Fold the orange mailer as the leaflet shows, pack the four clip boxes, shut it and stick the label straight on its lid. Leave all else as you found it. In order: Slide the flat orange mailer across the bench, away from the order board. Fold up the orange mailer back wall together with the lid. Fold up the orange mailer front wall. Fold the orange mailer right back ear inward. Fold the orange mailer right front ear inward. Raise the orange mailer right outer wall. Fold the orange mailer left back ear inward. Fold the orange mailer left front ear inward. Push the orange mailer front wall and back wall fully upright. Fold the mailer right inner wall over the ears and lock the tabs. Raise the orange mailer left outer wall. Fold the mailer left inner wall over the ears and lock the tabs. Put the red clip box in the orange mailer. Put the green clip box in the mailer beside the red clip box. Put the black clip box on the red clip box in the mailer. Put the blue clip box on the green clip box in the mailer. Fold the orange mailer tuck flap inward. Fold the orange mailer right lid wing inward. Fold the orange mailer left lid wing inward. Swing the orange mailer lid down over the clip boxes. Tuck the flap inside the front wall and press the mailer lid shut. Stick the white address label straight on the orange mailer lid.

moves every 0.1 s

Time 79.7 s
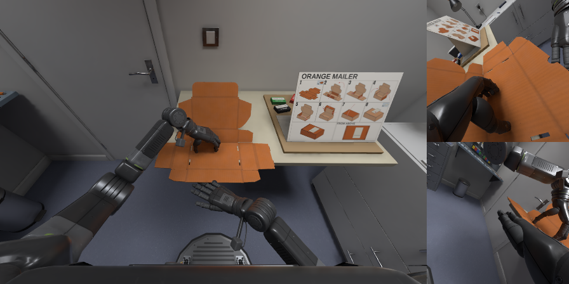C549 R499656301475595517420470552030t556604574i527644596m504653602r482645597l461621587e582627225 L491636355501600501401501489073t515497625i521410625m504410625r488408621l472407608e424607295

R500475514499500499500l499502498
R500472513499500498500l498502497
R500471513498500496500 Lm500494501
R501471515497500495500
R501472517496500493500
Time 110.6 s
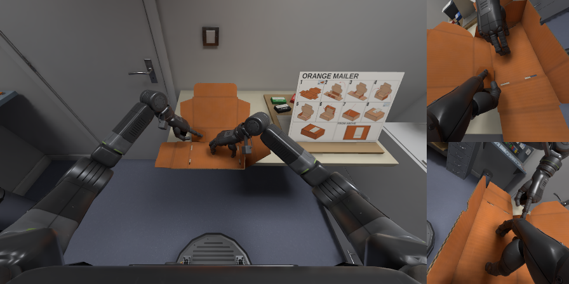C549 R511636350500600501404500527070t515505624i524589625m506589625r490541565l478540559e586604291 L460631364474596491409473469000t534417587i522351590m505460564r490462558l481469563e412595299

L483488489i510497495l500498497
L475488488i512499497l500498497
L470492491i509501500l500498497
L466497493499501500500i499505507l500498497
L464501493499502500500i494506509l500498497
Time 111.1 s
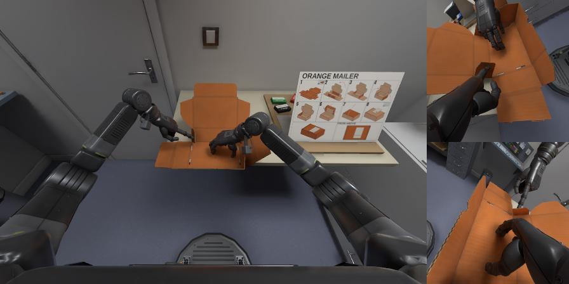C549 R511636350500600501404500527070t515505624i524590625m506589625r490541565l478540559e587604291 L449626360474596491409473468000t534417587i535350588m505460564r490462558l480466558e402594294

L466503484500504500500i493505508l500498497
L467503472500507500500l499498498
L468502465500509500500
L470503463500508500500l500499499
L477506459500505500500
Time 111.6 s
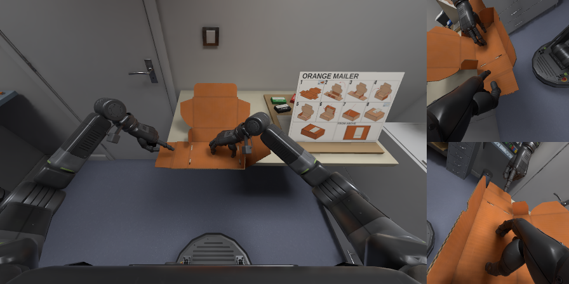C549 R511636350500600501404500527070t515505624i523589625m506589625r490541565l478540559e587604291 L429628346474596495406473480000t534417587i527356597m505460564r490462558l479463555e388594280

L484509455499502501500
L493513452499499501500
L501515453499497500500
L510513460499496500500
L517509472500496500500
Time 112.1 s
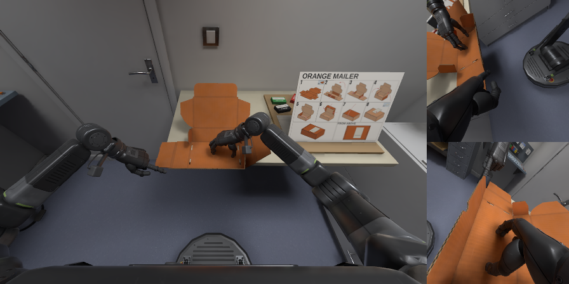C549 R511636350500600501404500528070t515504624i523589625m506589625r490541565l478540559e587604291 L427635322473596494406472479000t534417587i527356597m505460564r490462558l479463554e376592260

L524503488
L527499503
L520495514
L509494520499501500500
L503493522499502500500
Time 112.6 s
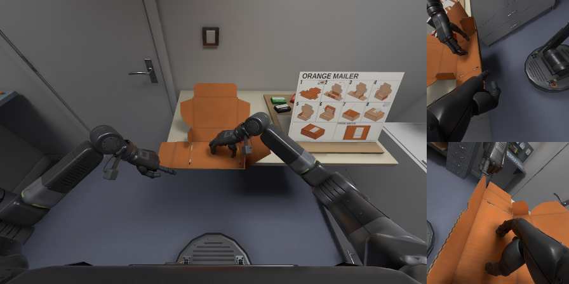C549 R511636350500600501404500528070t515505624i523589625m506589625r490541565l478540559e587604291 L436634323473596493407472477000t534417587i527356597m505460564r490462558l479463554e380596264

L503491522500502500500
L505490521500503500500i499498497
L508490521500504500500i499496494
L512490521500504500500
L515490519500505500500
